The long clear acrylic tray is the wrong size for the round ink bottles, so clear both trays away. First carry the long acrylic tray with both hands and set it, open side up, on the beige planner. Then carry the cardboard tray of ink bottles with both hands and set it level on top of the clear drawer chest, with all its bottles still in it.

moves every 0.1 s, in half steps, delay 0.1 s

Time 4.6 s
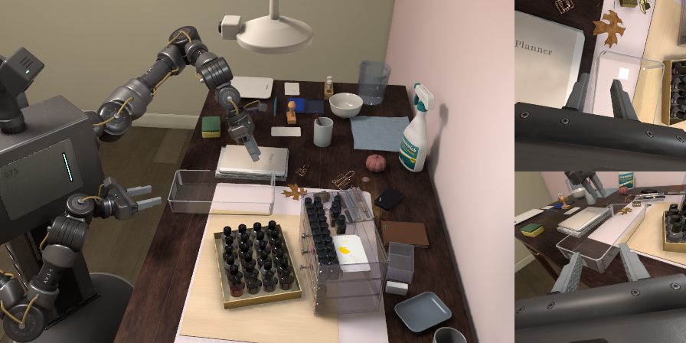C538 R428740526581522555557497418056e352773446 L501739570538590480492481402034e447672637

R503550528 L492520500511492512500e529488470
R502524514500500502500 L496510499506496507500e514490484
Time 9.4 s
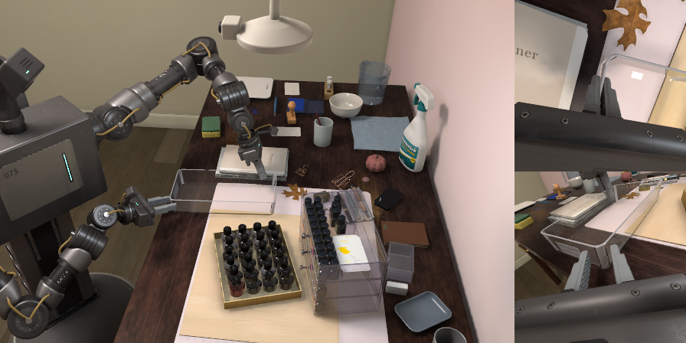C538 R437754534581522555556498417031e356768441 L507756567534593486495487401003e458677630

R500496500500500500508e542432454 L498496499
R500488500e534448473 L495486497
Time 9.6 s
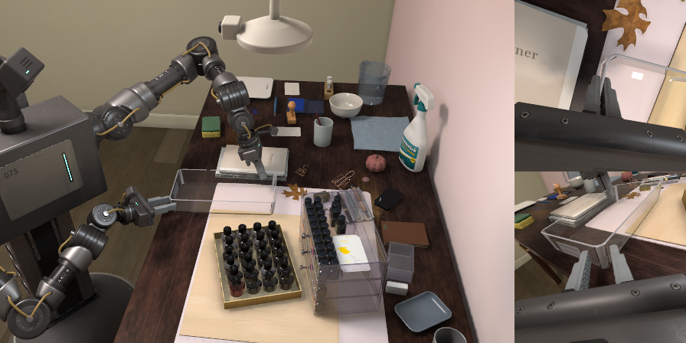C538 R437753534580522555557498418029e360761436 L507756567534593486495487401003e458677630

R500472502 L493470496
R500450502 L493448496
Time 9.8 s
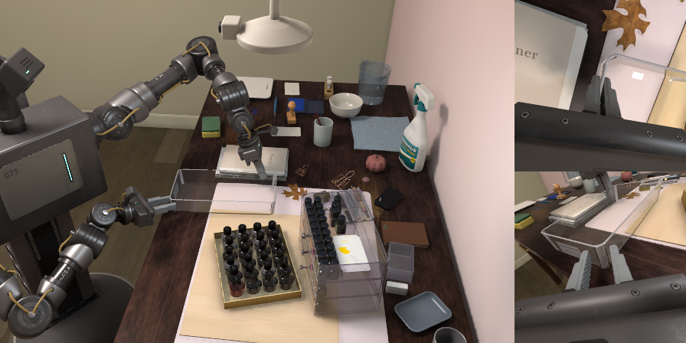C538 R437752534581523555557498418029e363758434 L507755567534593486495487401003e457676630

R505434503501498498500 L495432503500496500500
R514428513501492498500 L496428526500490500500
